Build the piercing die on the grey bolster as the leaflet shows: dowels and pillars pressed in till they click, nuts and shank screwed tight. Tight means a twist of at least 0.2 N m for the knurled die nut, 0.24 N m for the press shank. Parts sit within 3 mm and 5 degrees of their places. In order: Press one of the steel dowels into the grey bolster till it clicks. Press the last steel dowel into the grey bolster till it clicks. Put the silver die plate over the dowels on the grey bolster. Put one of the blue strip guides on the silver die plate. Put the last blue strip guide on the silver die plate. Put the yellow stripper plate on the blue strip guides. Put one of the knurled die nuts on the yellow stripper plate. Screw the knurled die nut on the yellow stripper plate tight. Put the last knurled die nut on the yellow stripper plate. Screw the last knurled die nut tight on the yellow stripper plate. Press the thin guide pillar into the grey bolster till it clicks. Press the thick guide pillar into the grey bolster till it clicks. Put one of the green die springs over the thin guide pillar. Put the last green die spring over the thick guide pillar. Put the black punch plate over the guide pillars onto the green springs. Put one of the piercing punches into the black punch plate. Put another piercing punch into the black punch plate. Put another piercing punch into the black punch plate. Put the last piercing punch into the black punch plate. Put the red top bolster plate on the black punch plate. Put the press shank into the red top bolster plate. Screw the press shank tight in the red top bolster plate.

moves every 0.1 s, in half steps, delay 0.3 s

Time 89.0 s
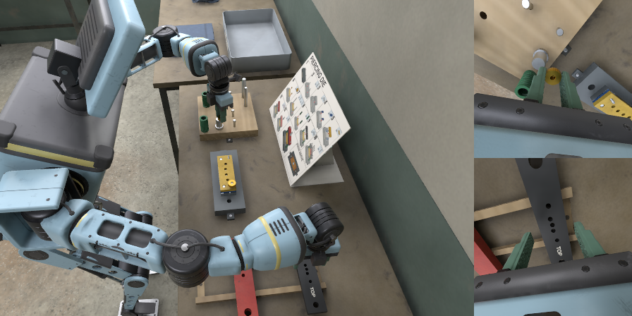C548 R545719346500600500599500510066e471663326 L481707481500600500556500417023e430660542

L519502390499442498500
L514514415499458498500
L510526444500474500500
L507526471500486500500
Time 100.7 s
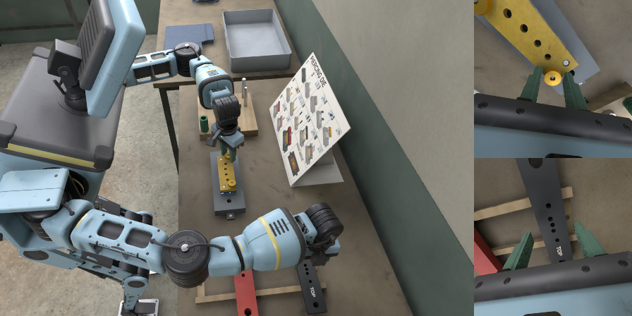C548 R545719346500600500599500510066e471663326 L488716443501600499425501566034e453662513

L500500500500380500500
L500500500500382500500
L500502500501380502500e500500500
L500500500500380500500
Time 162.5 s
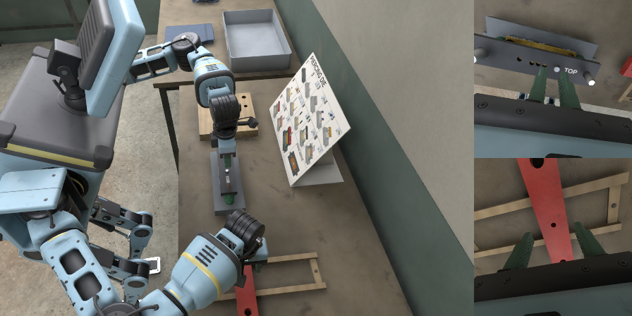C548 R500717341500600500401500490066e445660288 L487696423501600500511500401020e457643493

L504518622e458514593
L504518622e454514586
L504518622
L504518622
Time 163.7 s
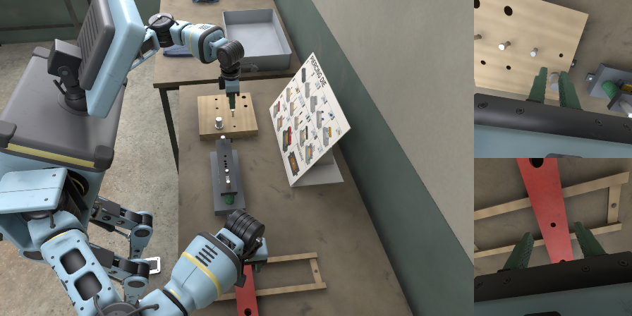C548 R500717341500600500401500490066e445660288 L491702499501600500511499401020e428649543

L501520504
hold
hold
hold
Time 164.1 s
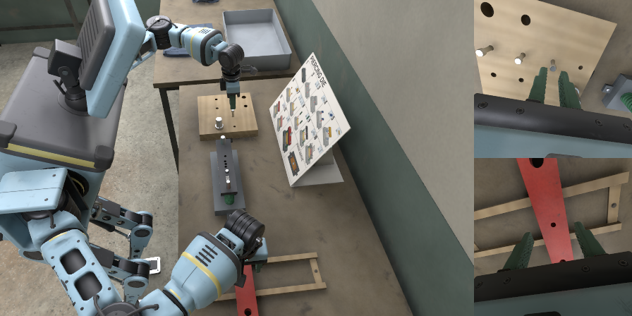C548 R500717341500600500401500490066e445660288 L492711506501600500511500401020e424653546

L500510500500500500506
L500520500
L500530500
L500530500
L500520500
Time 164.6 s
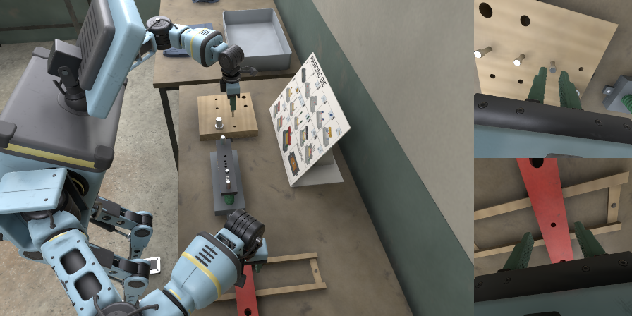C548 R500717341500600500401500490066e445660288 L492712506501600500511500401026e424654546

hold
hold
L500500500
L500500500500500500474
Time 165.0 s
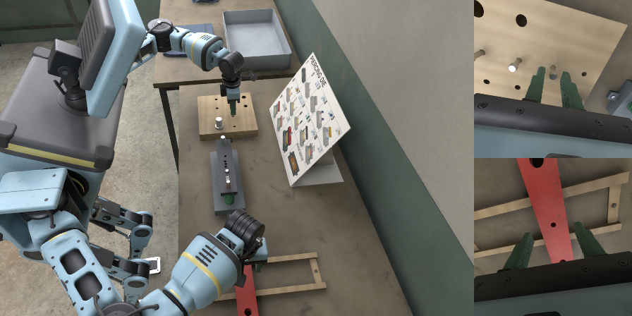C548 R501717341500600500401500490066e445660288 L492717506501600500511500401026e425656546

hold
hold
hold
L500496500
L500482500
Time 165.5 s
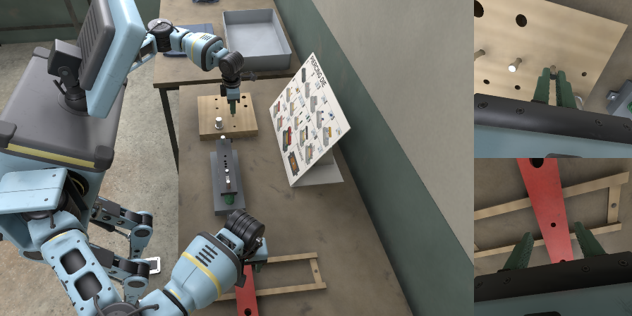C548 R500717341500600500401500490066e445660288 L491717506501600500511500401011e425656546

L502462499
L500446497
L499434493500502500500e500470497
L498420470500514500500e512464490
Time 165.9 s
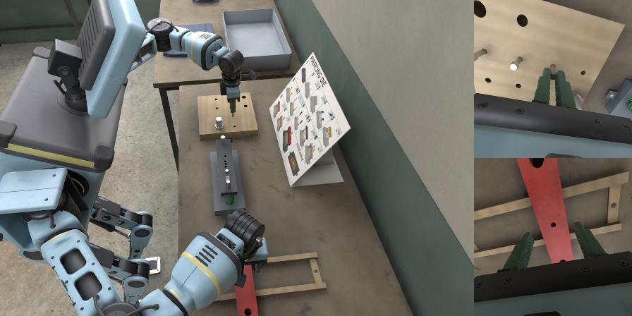C548 R501717341500600500401500490066e445660288 L492715506501600500511500401010e425656546

L498410444500528500500e525462477
L495426413501538502500e538466465
L494448390500546500500e548470454
L493462377500552500500e554472444
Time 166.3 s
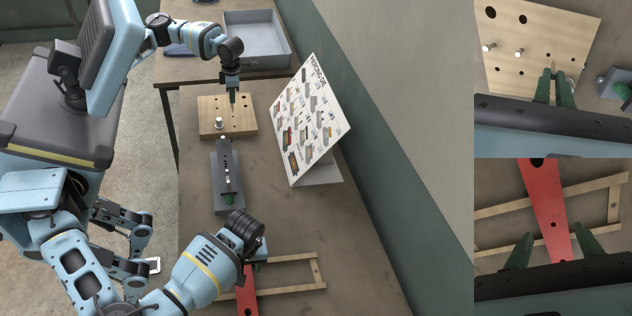C548 R500717342500600500401500490066e445660288 L491699502501600500504500400010e425650545

L495466376500556500500e555474438
L494466375500558500500
L492468376498560501500
L492470376498558501500
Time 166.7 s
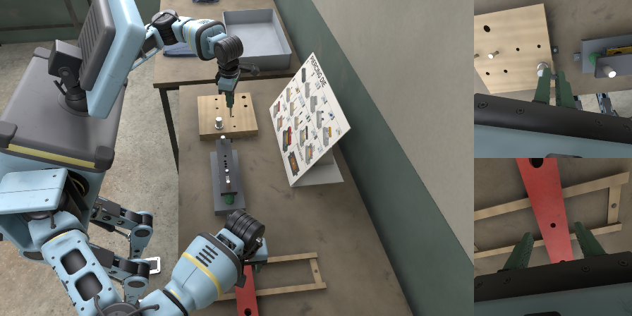C548 R500717341500600500401500490066e445661288 L490688479501600500469501405010e434643536

L495468376500556500500e546476412
L494472375500552500500e542478404
L493482380500546500500e535482405
L494516400499536498500
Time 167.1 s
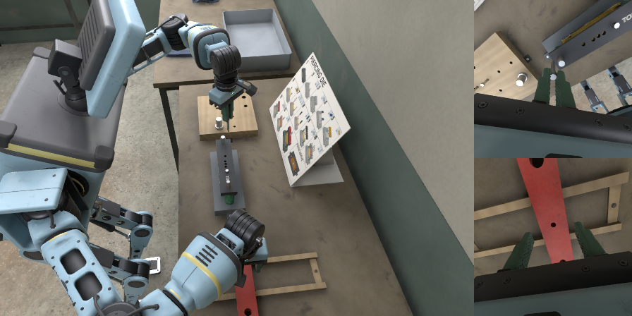C548 R501717341500600500401500490066e445660288 L488681452501600500431500427010e446639520

L496548427499526498500
L498564460500514500500
L500556484
L500534497
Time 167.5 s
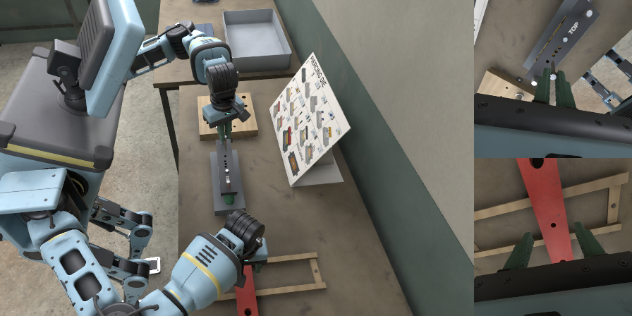C548 R500717341500600500401500490066e445660288 L486681428501600500412501452010e454636500

hold
hold
hold
L500506503497500500500
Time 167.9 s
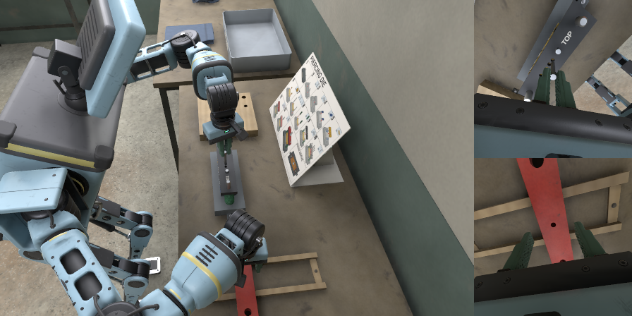C548 R501717341500600500401500490066e445660288 L486691425501600500410501456010e457642496

L500514503
L498520501
L498522501
L500524500
L500526500
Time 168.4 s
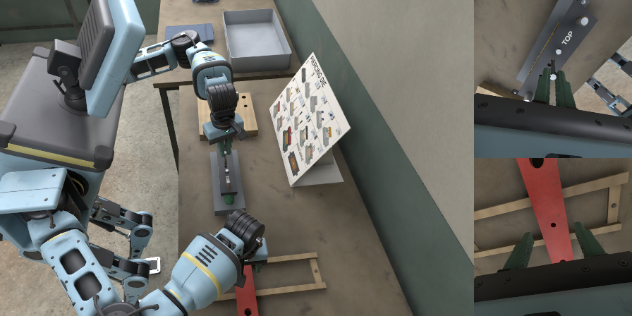C548 R500717341500600500401500490066e445660288 L486692425501600499410500456010e457643498

L500526500
L500526500e502506499
L500526500
L500524500
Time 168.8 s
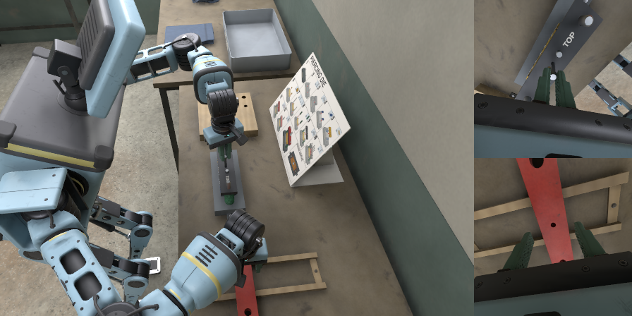C548 R500717341500600500401500490066e445660288 L486697425501600499410500456010e457646498

L500524500
L500522500
L500518500
L500512500
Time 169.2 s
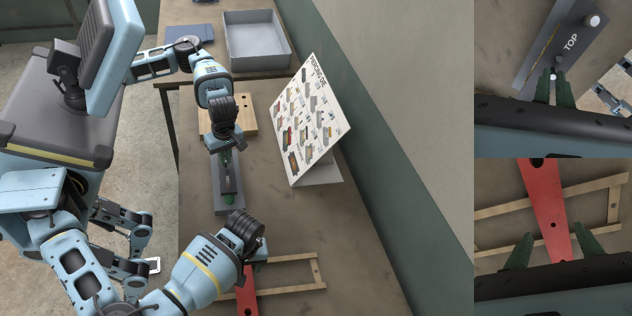C548 R500717341500600500401500490066e445660288 L486703425501600499410500456010e457648498

hold
hold
L500500500500500500516
hold
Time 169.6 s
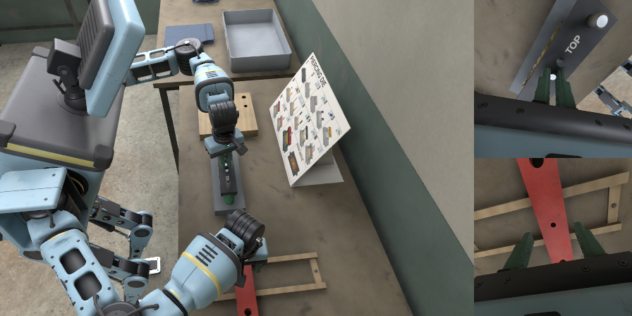C548 R500717341500600500401500490066e445660288 L486707425501600499410500456010e458650498

hold
hold
L500494500
L501466504
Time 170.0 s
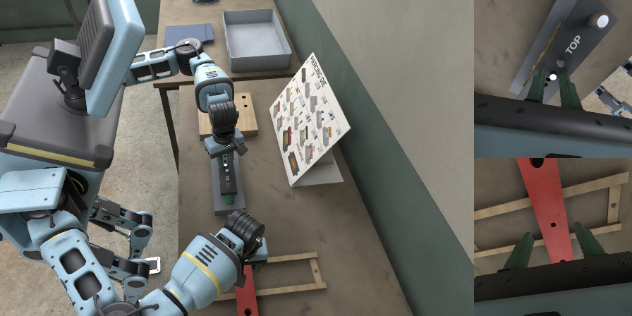C548 R500717341500600500401500490066e445660288 L486707425501600499410500456026e458650498

L502436514
L501430551e482462541
L502446590e470474573
L504478617e461494593
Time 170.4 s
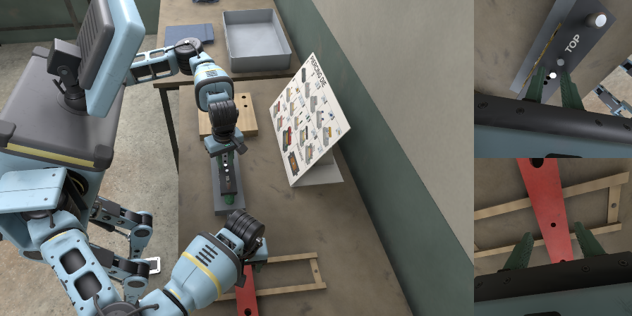C548 R501717341500600500401500490066e445660288 L486704426501600499410500456026e457649498

L504508625e457508594
L503520628
L505522630
L505524630
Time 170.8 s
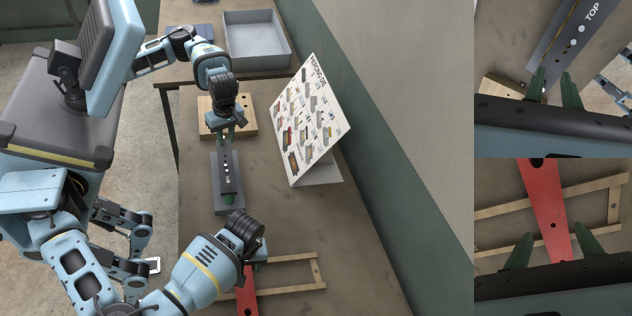C548 R500717341500600500401500490066e445660288 L487693442501600499410501456026e452644512

L503522628e440516572
L502522629e439510564
L503518628503500500500
L503520628
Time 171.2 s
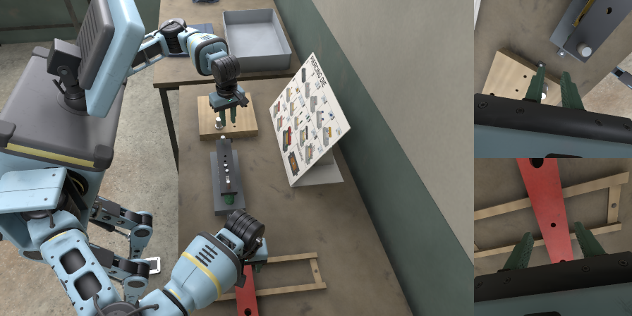C548 R500717341500600500401500490066e445660288 L488697470501600499410501456026e440648532

L505520627
L504526617e452510533
L503526600
L502532571
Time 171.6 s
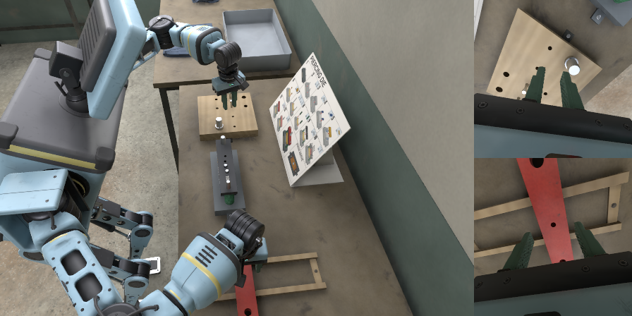C548 R501717341500600500401500490066e445661288 L489702497501600500410501456026e427652544

L499538543
L501522520
hold
hold
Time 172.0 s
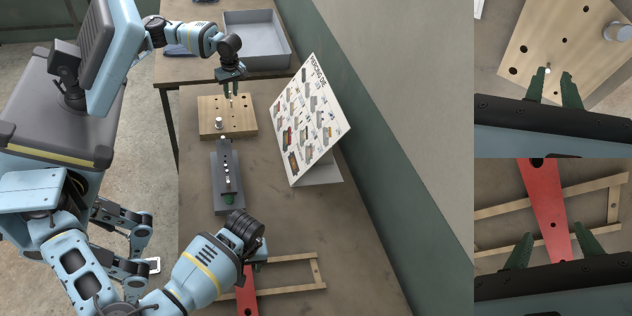C548 R500717341500600500401500490066e445660288 L490708519501600500410501456026e418655550

hold
hold
L502526499
L502546499
L500538500
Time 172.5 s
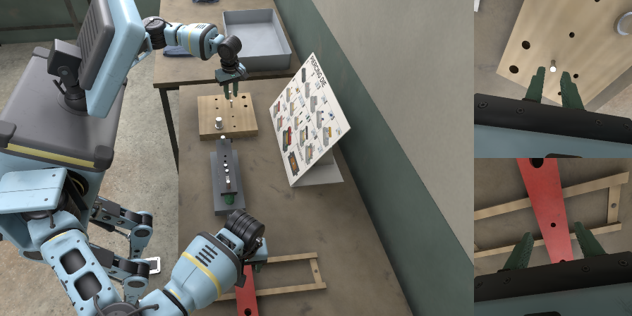C548 R500717341500600500401500490066e445660288 L490711521501600500410501456026e418656550

hold
hold
hold
L500500500500500500474
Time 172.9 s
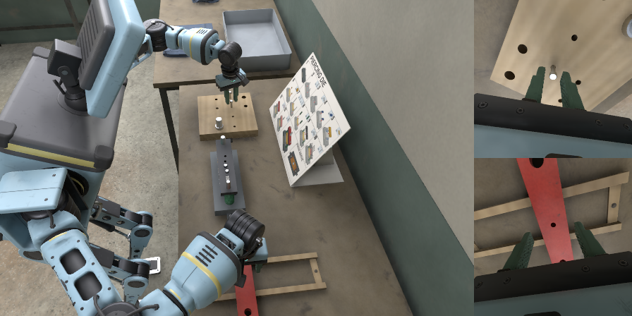C548 R501717341500600500401500490066e445660288 L490717521501600500410501456026e418658550

hold
hold
hold
L500490500
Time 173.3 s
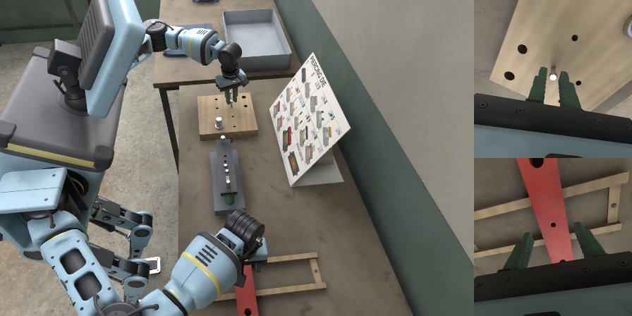C548 R500717341500600500401500490066e445660288 L490717521501600500410501456013e418658550

L500470500
L500448497
L499432496
L498420476e508466494
